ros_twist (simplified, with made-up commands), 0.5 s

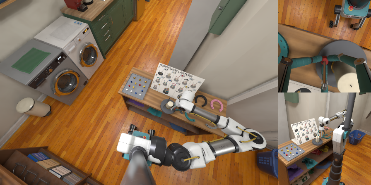R 399 -255 59, 0 0 -100, 40 92 -1, 14, tips 0 -13 199, 12 7 199, -11 6 199. Base. Camera 59 5 1010, 40 11 -91, 25 -97 -1

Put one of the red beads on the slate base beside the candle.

twist: {linear: {x: 0.000, y: 0.000, z: -0.013}, angular: {x: 0.00, y: 0.00, z: 0.00}}
gripper: {position: 0.000}
thumb: {thumb_x: 0.000, thumb_y: -0.003, thumb_z: 0.000}
index: {index_x: 0.004, index_y: 0.003, index_z: 0.002}
middle: {middle_x: -0.004, middle_y: 0.002, middle_z: 0.001}
cmd_vel: {linear: {x: 0.000, y: 0.000}, angular: {z: 0.000}}
